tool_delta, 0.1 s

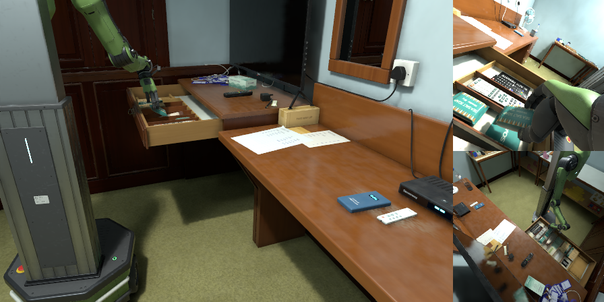R -361 426 1576, 9 100 3, 35 0 -94, 44, tips 15 17 125, 23 73 125, 6 78 125, -10 43 56. Base. Camera 1226, 0 39 92, 100 0 0

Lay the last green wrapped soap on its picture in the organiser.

R500497508500498500485t501519496i499495499m500488496r500500500
